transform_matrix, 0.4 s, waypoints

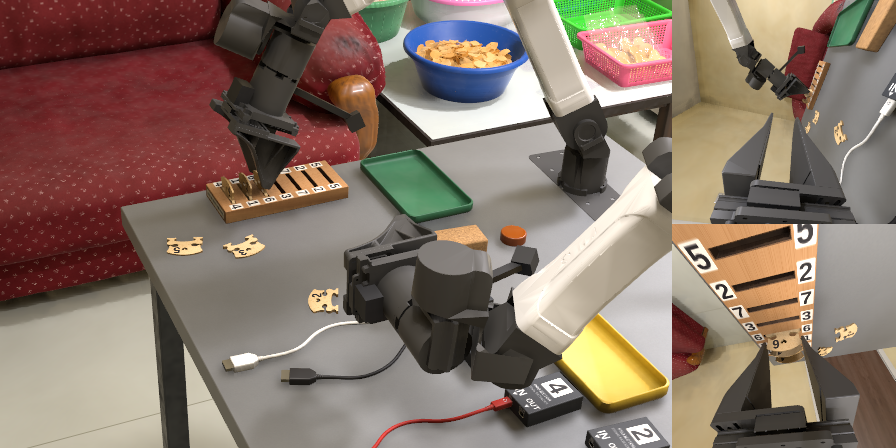R 506 -398 43, 45 4 -89, -7 100 1, 44. L 448 -64 139, 2 -100 3, -3 -3 -100, 28. Camera 890 871 797, -31 -79 -53, -94 35 2
right matrix: -0.888 -0.073 0.454 0.506 -0.061 0.997 0.042 -0.398 -0.456 0.009 -0.890 0.043; gripper: 0.044
left matrix: -0.999 -0.027 0.024 0.448 -0.023 -0.027 -0.999 -0.064 0.028 -0.999 0.026 0.139; gripper: 0.028

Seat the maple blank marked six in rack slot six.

right matrix: -0.854 -0.073 0.515 0.503 -0.058 0.997 0.045 -0.399 -0.517 0.008 -0.856 0.043; gripper: 0.040
left matrix: -0.999 -0.025 0.024 0.448 -0.024 -0.028 -0.999 -0.064 0.026 -0.999 0.027 0.139
